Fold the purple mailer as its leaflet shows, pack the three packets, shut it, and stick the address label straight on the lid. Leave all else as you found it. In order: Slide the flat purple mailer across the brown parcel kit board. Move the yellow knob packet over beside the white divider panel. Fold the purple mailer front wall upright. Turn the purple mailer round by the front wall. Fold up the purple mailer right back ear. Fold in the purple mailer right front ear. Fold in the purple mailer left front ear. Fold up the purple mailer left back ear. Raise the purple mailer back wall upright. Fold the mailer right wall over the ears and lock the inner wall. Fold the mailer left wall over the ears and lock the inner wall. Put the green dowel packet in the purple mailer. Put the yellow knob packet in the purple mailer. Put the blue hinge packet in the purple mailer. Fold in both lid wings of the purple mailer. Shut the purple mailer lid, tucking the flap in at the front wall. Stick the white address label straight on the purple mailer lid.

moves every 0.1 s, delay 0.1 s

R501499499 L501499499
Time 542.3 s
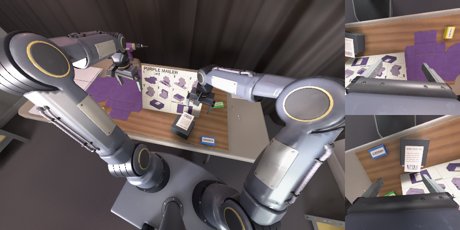C559 R533640344500600500407500538110e565545281 L442622367500600500408500538110e436536294

B499502500
B497507501
B495514501
B493521501
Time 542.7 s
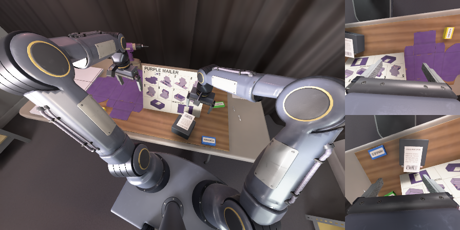C559 R533640344500600500407500538110e565545281 L442622368500600500408500538110e436536294

B490528502
R499500499 B487535503
B485541503
B483547504
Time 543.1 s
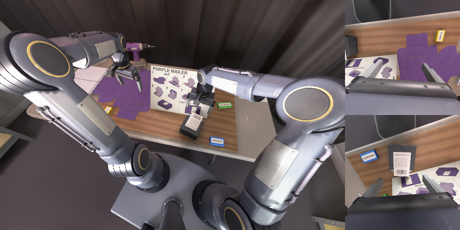C559 R533640344500600500407500538110e567545281 L442622367500600500408500538110e438536294

B482551504
B481554504
B479559504
B477562505
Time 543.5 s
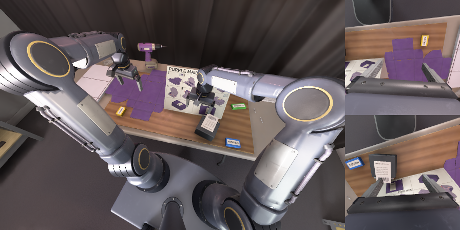C559 R533640344500600500407500538110e568545281 L442622368500600500408500538110e439536294

B477564505
L500499498 B476566505
B476566505
B476567505
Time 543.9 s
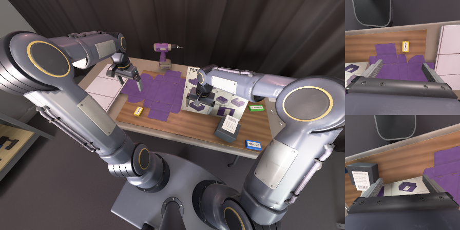C559 R533640344500600500407500538110e569545281 L442622367500600500408500538110e440536294

B476567505
B476565505
B477561505
B479557505
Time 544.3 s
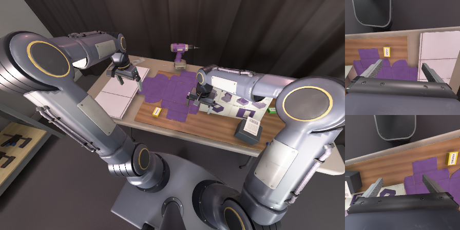C559 R534640344500600500407500538110e569545281 L442622367500600500408500538110e440536294

B481554505
B482550504
B484545503
B486540503
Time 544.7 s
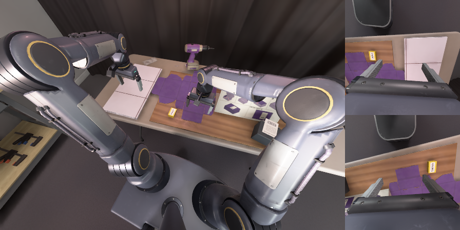C559 R534640344500600500408500538110e568545281 L442622367500600500408500538110e439536294

B488534503
B490528502
B492521501
B495514501
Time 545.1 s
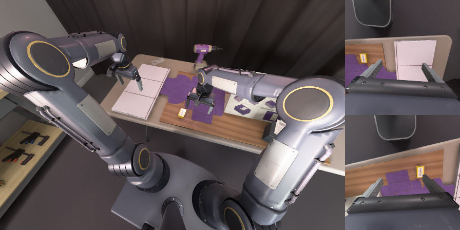C559 R534640344500600500408500538110e567545281 L442622367500600500408500538110e438536294

B497507501
hold
hold
hold
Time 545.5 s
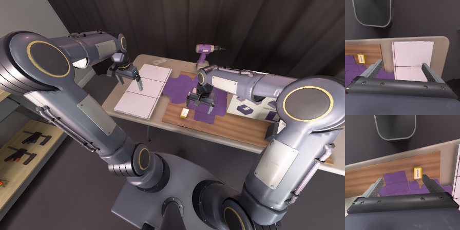C559 R534640344500600500408500538110e565545282 L442622367500600500408500538110e436536294

hold
R509509514502499499500 L512507498499500500489
R520519530504498499500 L527516498498500501473
R527526541505497498500 L540524499497500502500
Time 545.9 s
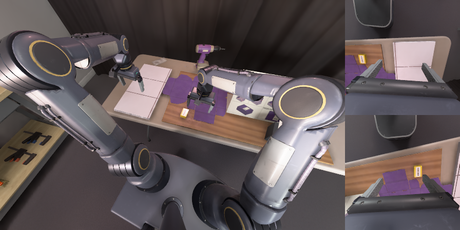C559 R536643349501600502407500537110e565546284 L446624367500600499408500538110e436536295

R529529546506497498500 L547529498496499502465
R530530547507497498500 L549531497496499502500
R531530548507497498500 L550531497496500502492
R530529548507497498500 L549530498496500501500
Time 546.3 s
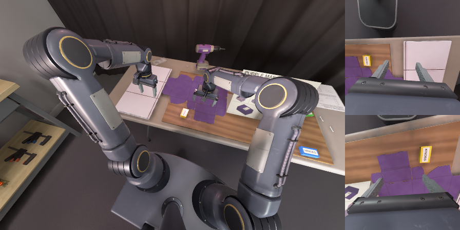C559 R548656368503599510405500533110e566558295 L465637367496600493407500538072e441539306

R529531548507497498500 L550530498496499501500
R529532547507497498500 L550530498496499501500
R528533543507497498500 L550531497496500502500
R520533532505498498500 L550531497496500502500
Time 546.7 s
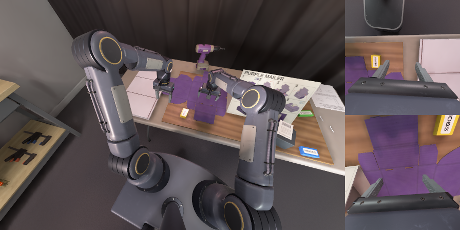C559 R561670390505598519404500528110e568576306 L487651367494599486407500537072e452546321

R511531519504499499500 L549530498496500501500
R505519508 L548529498496500501500
L548530497496499501500
L540525498497499501500
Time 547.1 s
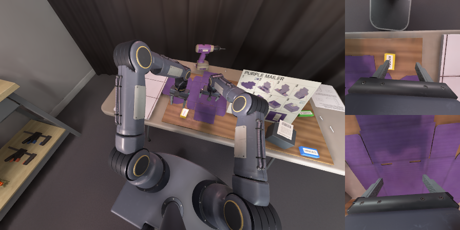C559 R565681397506597523404500527110e568591312 L509665366491597479407500537072e468557333

L531519498498500501500
L517510498499500500500
L505502499
hold
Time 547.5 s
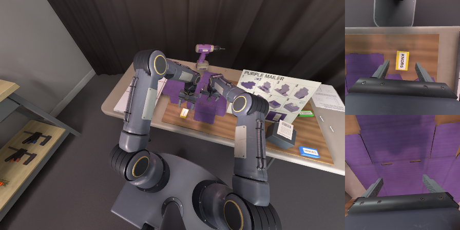C559 R565680397506597523404500527110e568591312 L520672366490597476407500536072e479567338

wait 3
L499499499
R500498498 L499498499
hold
hold
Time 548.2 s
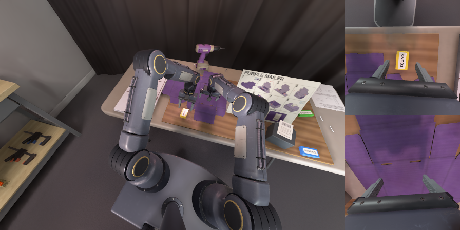C559 R565680397506597523404500527110e568591312 L519672366491597476407500536072e479566338

hold
R500504499 L501508498
R500509499 L501517498500500500497
R500513500 L500524498
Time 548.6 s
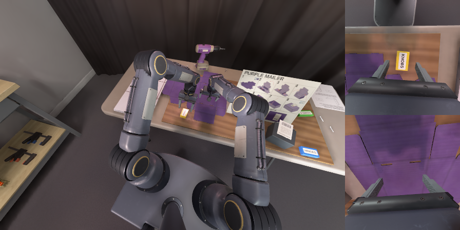C559 R565682397506597523404500527110e568591312 L520674366491597476407500536072e479567339

R500514500 L500528499
R500512499 L500526498
R500509499 L500520499500500500497
R500506499500499500500 L501510499
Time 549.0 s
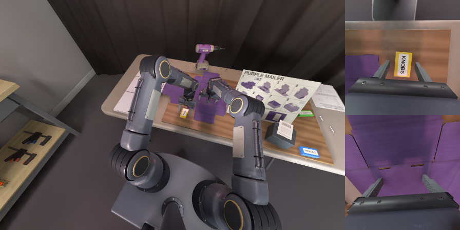C559 R565687397506597523404500527110e568595313 L520686365491597476407500536066e482574342

L500503500500500500497
L500500499
L500500500500500500497
hold
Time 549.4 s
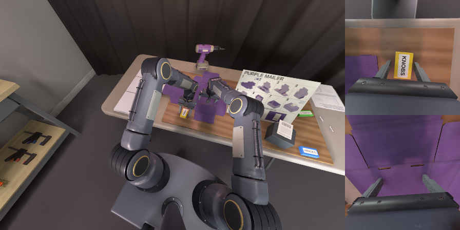C559 R565687398506597523404500527110e568596313 L520687366491597476407500536060e483576343

L500500499500500500497
hold
L500500499501500500497
hold
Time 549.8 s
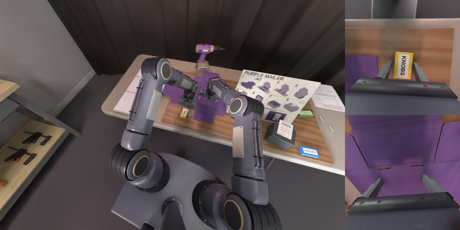C559 R565687398506597523404500527110e568596313 L520687366491597476407500536054e483576343

L500500499500500500497
hold
L500499499500500500497
hold
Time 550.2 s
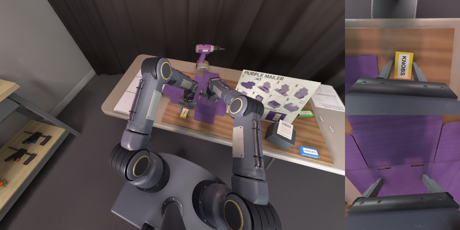C559 R565687398506597523404500527110e568596313 L520687366491597476407500536048e483576343

L500500500500500500497
hold
L500499500500500500497
hold
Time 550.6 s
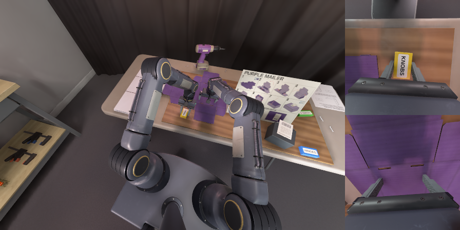C559 R565687398506597523404500527110e568596313 L520687366491597476407500536043e483576343

L500500499500500500497
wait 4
R500505499 L498482500
R500503497 L493466501500499500500
R497503488498500500500 L478468505500496500500
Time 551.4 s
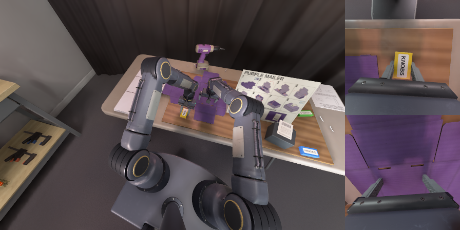C559 R565687398506597523404500527110e568596313 L519685366491597476407500536042e482574342

R494503477496500501500 L462480509500494500500
R491504470495500501500 L450489512500492500500e464490500
R490504467494500502500 L444495513500491500500
R490504467493499502500 L441498514500491500500
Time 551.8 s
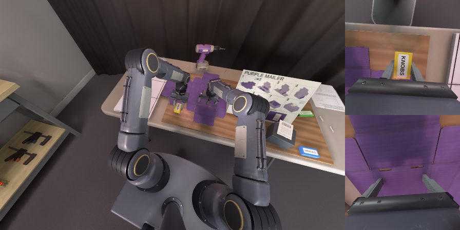C559 R563687390506598520404500527110e569589311 L505675369493597475404500528042e470566339

R490504467494500502500e506488495 L443498514500491500500
R491504466495500501500 L442498514500491501500
R491504465495500501500 L441499514500490501500
R491504467495499501500 L443499514500491500500
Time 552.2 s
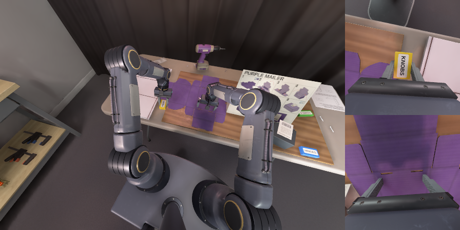C559 R559687377504599512404500527110e571582308 L479674376496597474401500514042e455564339

R491504466495500501500 L441499515500491500500
R491504466496500501500 L444501514500491500500
R491504466496500501500 L450505512500492501500
R491504466496500501500 L466516508501494501500
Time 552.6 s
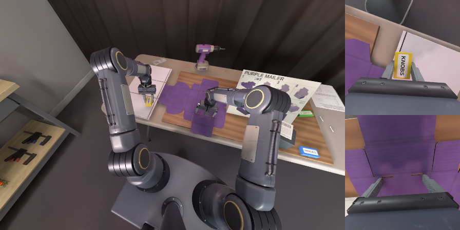C559 R556687365502600507404500527110e571575305 L453675382501597474400501500042e444567338

R492504467496500501500 L481525504
R492504469496499501500 L493523501500499500500
R493503473496499501500 L499514499500499500523
R496503481 L501506499
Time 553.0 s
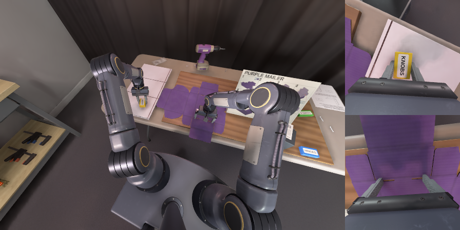C559 R553687352501600503404500527110e571569302 L443683385502597474400500494042e440574341

R499503491
hold
hold
L500499499
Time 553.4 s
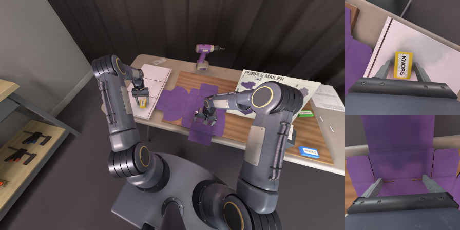C559 R551687348500600501404500526110e570568301 L443685385502597474400500494065e440575342

hold
hold
hold
hold
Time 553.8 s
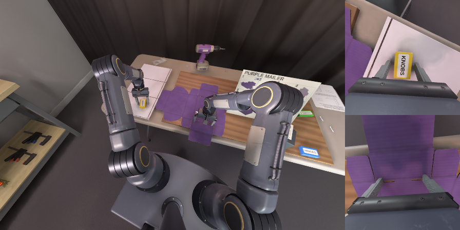C559 R551687348500600501404500526110e570568301 L443685385502597474400500494065e439575342

hold
R501502497 L501497499
R501495497 L501485499
R503487498 L503472499500501500503
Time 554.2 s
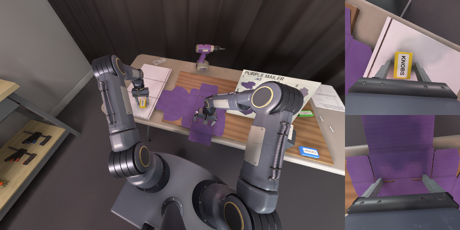C559 R551687348500600501404500526110e570568301 L443685385502597474400500494065e440575342

R511483501 L515468499501505499500
R519485503500501501496 L528473500502509499508
R525488505 L542483502503513499500
R527490506501500501494 L551491503503516498513
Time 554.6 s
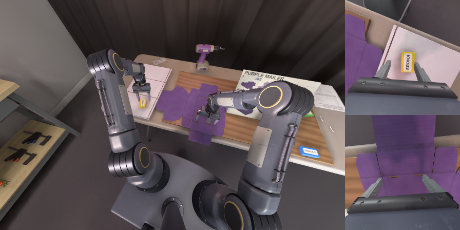C559 R556681349500600500404500527110e574565298 L449673385501597476400501501065e442567338

R529491506501500502500 L556497503503518498500
R530493506 L556500503504518498505
R532495506 L557501503504518498500e523506507
R532495506501500501496 L558500503504519497506
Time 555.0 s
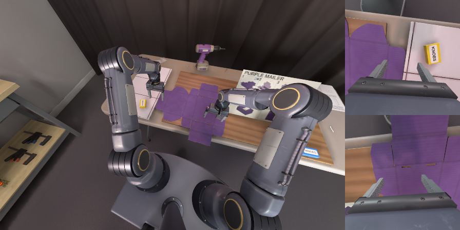C559 R568678352497600501404497527104e582565296 L472671387498598481404503526083e452566339

R526496505 L557500503504518497500
R520496503 L557500503504518498505
R511498501 L559500503504519498500
R503499500 L557500503503518498505
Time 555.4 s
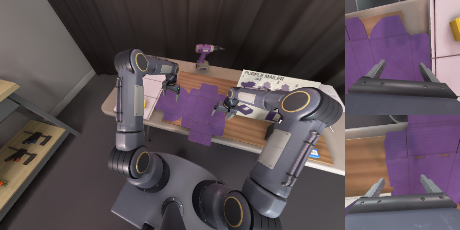C559 R580676354496600501404496527100e588567294 L498672389497599487415504553094e464569342

L558501503504518497500
L557501503504518497506
R500499499500500501500 L558500503504519497500
L558500503504518498505
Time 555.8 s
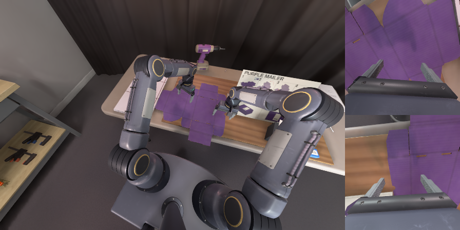C559 R580676355497600501404496527100e589567294 L523672391497600493434503575105e478576344

L555503503504517498500
L549507503503516498500
L529516502502510498500
L513523500
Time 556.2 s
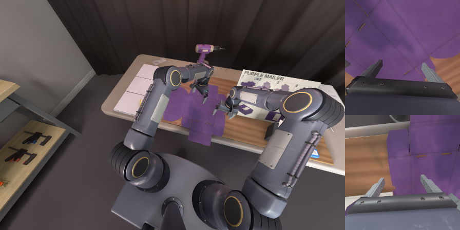C559 R580676355496600501404495527100e589567293 L547674393499600499456501590110e494587343

L503516500501501499500
hold
hold
hold
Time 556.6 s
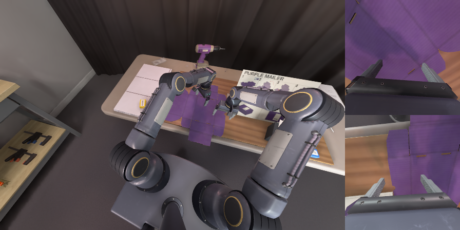C559 R580676354496600501404495527100e589567293 L551681393500600500459500591110e498593343

hold
R499505499 L498507498
R499511499 L498514497
R499513499 L498514498
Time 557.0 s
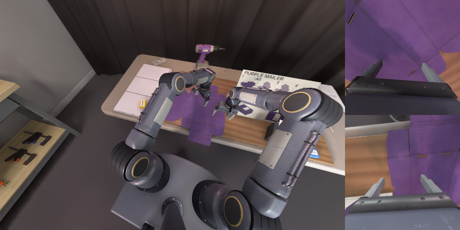C559 R580678355496600501404495527100e589568294 L551683393500600500459500591110e497593343

R499513499 L499510500
R498512499e503510505 L499509499
R499511499 L499508499
R499507498 L499505499
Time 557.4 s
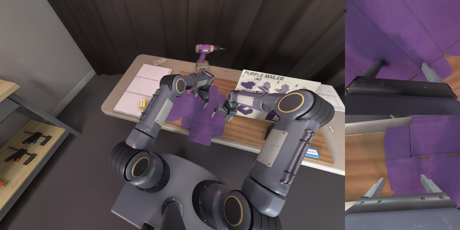C559 R580684354495600501404495527100e589571296 L551687393500600500459500591110e498596344

hold
R500500500
hold
hold
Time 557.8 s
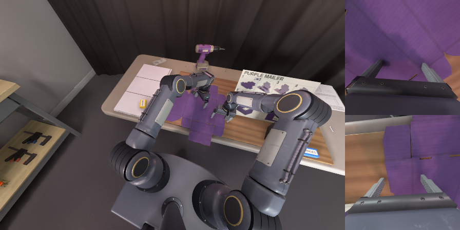C559 R580685354496600501404495527100e590573297 L551688393500600500459500591110e498597344

hold
R499499500
hold
R499499500
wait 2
R499505500 L499507499
R499509500 L499508499
R498507500 L499509499
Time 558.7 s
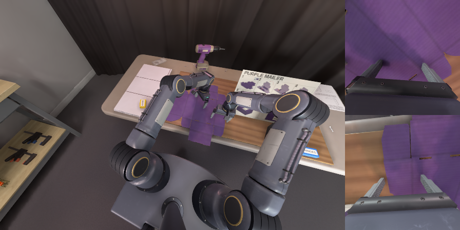C559 R580687355496600501404495527100e590573298 L551688394500600500459500591110e498597344

R497502501
R494501501
R491501502
hold
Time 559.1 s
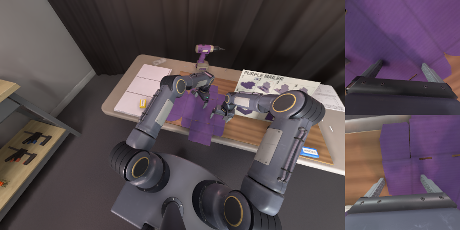C559 R579688355497600501404497527100e589574299 L551688394500600500459500591110e498597345

R495500501
R496497501
R495494501
R495489501
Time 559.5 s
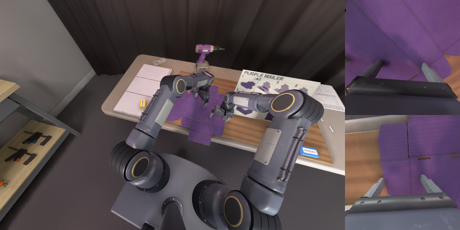C559 R578687356497600501404497527101e588574299 L551687394500600500459500591110e498597344

R494486501
R492485502
R490484503
R488484504
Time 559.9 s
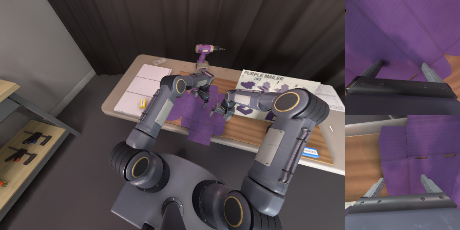C559 R577682356496600501404496528101e587572298 L550687394500600500460500592110e498597344

R489486504
R497494501
R506504498
R512516497
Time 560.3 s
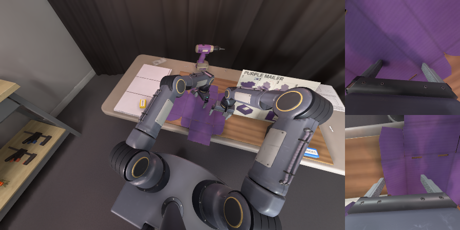C559 R576679356496600501404496527100e587569297 L551688394500600500460500592110e498597344

R512524496500500500500
R505519498
R498509500
R492503502
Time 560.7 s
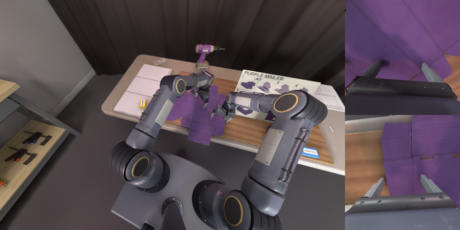C559 R580687355496600501404496527100e589574298 L551688394500600500460500592110e498597344

R490500502
R493500502
R496498501
R495494501
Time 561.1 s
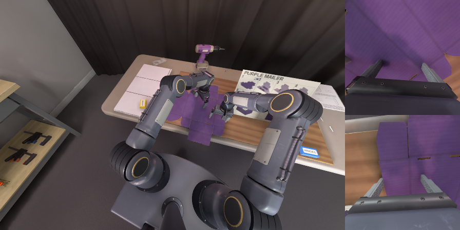C559 R578688356497600501404497528101e587574300 L551688394500600500460500592110e498597344

R494489501
R492486501
R490485502
R488485503
